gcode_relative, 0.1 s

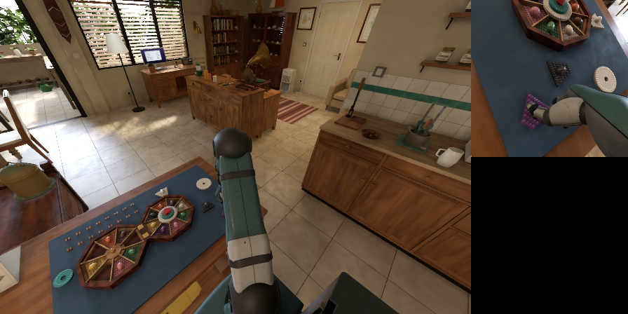R 429 -261 896, -56 -22 -80, 74 30 -60, 0, tips 58 46 115, 21 46 119, 5 40 64. Base. Camera 2 113 1650, 57 -55 -61, -70 -72 0

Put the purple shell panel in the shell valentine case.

G91 G1 X0.3 Y-0.3 Z-5.2
